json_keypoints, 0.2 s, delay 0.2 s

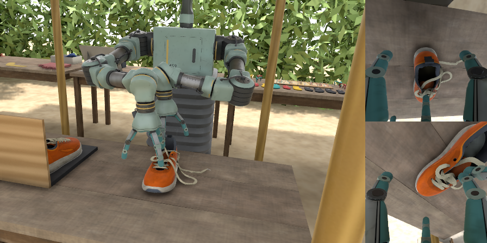R 567 -39 114, 0 8 -100, -17 98 8, 142, tips 0 -82 147, 69 40 148, -71 41 147. L 396 -11 114, 1 8 -100, -51 86 7, 142, tips 0 82 146, 71 -41 147, -70 -40 147. Base. Camera 1448 172 535, -94 -11 -32, -13 99 5
{"right": {"points": [566.4, -48.3, 233.4, 580.9, -118.3, 107.5, 552.8, 40.8, 120.1], "thumb": [0.0, -82.2, 147.0], "index": [68.9, 40.1, 147.6], "middle": [-71.0, 40.6, 146.7]}, "left": {"points": [394.8, -21.5, 233.3, 355.1, 58.4, 119.3, 437.0, -81.1, 108.3], "thumb": [0.0, 81.7, 146.3], "index": [71.2, -41.0, 146.6], "middle": [-69.5, -40.2, 147.1]}, "base": [0.0, 0.0, 0.000]}

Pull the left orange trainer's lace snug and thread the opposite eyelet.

{"right": {"points": [563.5, -52.7, 247.3, 577.7, -122.4, 121.2, 548.6, 36.6, 134.2], "thumb": [0.0, -82.8, 147.0], "index": [82.9, 45.1, 140.6], "middle": [-71.3, 41.4, 146.7]}, "left": {"points": [395.1, -26.1, 248.0, 355.6, 53.9, 133.9, 437.7, -85.5, 123.0], "thumb": [0.0, 81.1, 146.6], "index": [71.1, -40.9, 146.7], "middle": [-81.6, -47.8, 140.2]}}
